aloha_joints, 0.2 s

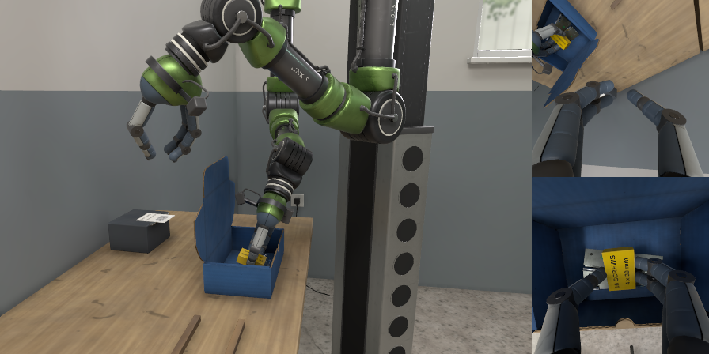R joints -71 -7 87 -32 -45 -161, 287 106 40, 29 -17 -94, -50 -87 0, 35, tips 0 -26 145, 12 26 146, -12 26 146. L joints 13 -6 129 17 -78 -165, 481 222 305, 15 -40 -91, 96 28 3, 18, tips 0 18 146, 12 -17 147, -12 -17 147. Torso joints 834. Base. Camera 537 850 396, -34 -91 -22, -94 35 0
[0.228, -0.101, 2.254, 0.300, -1.368, -2.872, 0.15, 0.000, 0.018, 0.146, 0.012, -0.017, 0.147, -0.012, -0.017, 0.147, -1.237, -0.124, 1.513, -0.555, -0.789, -2.810, 0.28, 0.000, -0.026, 0.145, 0.012, 0.026, 0.146, -0.012, 0.026, 0.146, 0.834, 0.000, 0.000, 0.000]

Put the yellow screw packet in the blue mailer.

[0.228, -0.101, 2.254, 0.299, -1.368, -2.872, 0.14, 0.000, 0.018, 0.146, 0.012, -0.017, 0.147, -0.012, -0.017, 0.147, -1.237, -0.125, 1.511, -0.557, -0.786, -2.807, 0.16, 0.000, -0.023, 0.145, 0.012, 0.024, 0.146, -0.012, 0.024, 0.146, 0.834, 0.000, 0.000, 0.000]
